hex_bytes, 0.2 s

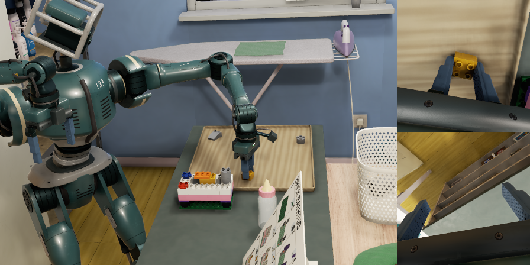R -413 619 1383, 0 100 -1, 52 1 85, 110. L 96 917 1755, 0 100 1, -44 0 -90, 30. Base. Camera 945, -3 40 92, 100 7 0

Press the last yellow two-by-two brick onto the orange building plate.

8008008008008008000007BC82C6D68037FD7E5D51800800800
